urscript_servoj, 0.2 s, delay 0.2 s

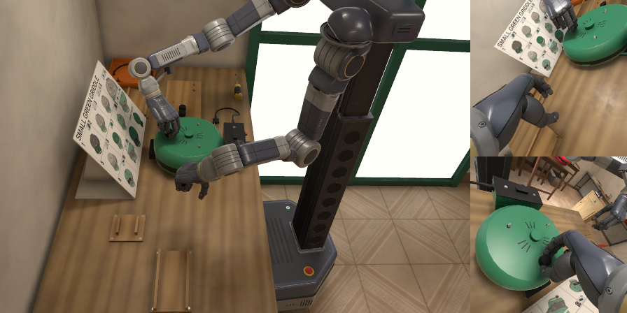R joints 2 55 -49 31 75 -91 -112, 509 -36 125, 0 0 -100, -64 77 0, 22, tips 15 25 124, 23 63 125, 7 63 125, -10 40 65, -21 39 59. L joints 23 15 5 92 34 -93 -67, 456 279 163, 0 0 -100, -72 70 0, 41, tips 15 -19 125, 24 -74 125, 6 -75 125, -10 -40 66, -21 -39 59. Torso joints 742. Base. Camera 544 1090 1092, -17 -70 -69, -98 17 8
servoj([0.0400, 0.9680, -0.8634, 0.5405, 1.3048, -1.5887, -1.9533]) # right
rq_move(195) # right
set_thumb([0.015, 0.025, 0.124]) # right
set_index([0.023, 0.063, 0.125]) # right
set_middle([0.007, 0.063, 0.125]) # right
set_ring([-0.010, 0.040, 0.065]) # right
set_little([-0.021, 0.039, 0.059]) # right
servoj([0.4093, 0.2607, 0.0894, 1.5997, 0.5906, -1.6235, -1.1654]) # left
rq_move(147) # left
set_thumb([0.015, -0.019, 0.125]) # left
set_index([0.024, -0.074, 0.125]) # left
set_middle([0.006, -0.075, 0.125]) # left
set_ring([-0.010, -0.040, 0.066]) # left
set_little([-0.021, -0.039, 0.059]) # left
set_torso([0.742])
set_base([0.000, 0.000, 0.0000])

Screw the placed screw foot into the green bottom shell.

servoj([0.2904, 0.7281, -0.8765, 1.0009, 1.1597, -1.3343, -1.3335]) # right
rq_move(239) # right
set_thumb([0.016, 0.033, 0.123]) # right
set_index([0.023, 0.058, 0.124]) # right
set_middle([0.006, 0.061, 0.125]) # right
set_ring([-0.010, 0.040, 0.061]) # right
set_little([-0.020, 0.040, 0.055]) # right
servoj([0.4097, 0.2606, 0.0896, 1.6036, 0.5909, -1.6267, -1.1640]) # left
rq_move(146) # left
set_thumb([0.015, -0.019, 0.124]) # left
set_index([0.024, -0.075, 0.125]) # left
set_middle([0.006, -0.074, 0.126]) # left
set_little([-0.021, -0.039, 0.060]) # left
set_torso([0.741])
set_base([0.000, 0.000, -0.0003])
